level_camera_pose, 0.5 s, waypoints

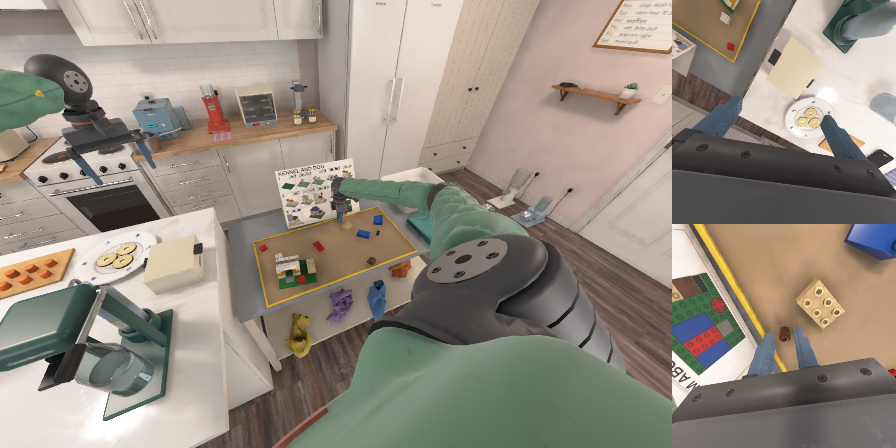R 23 813 897, 0 100 0, 23 0 -97, 27. L -562 314 532, 0 100 0, -71 0 -70, 110. Camera 846, 0 69 72, 100 0 0
R506703474500600500523500403027 L360578383500600500429500430110

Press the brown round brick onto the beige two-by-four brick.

R506704474500600500523500403000
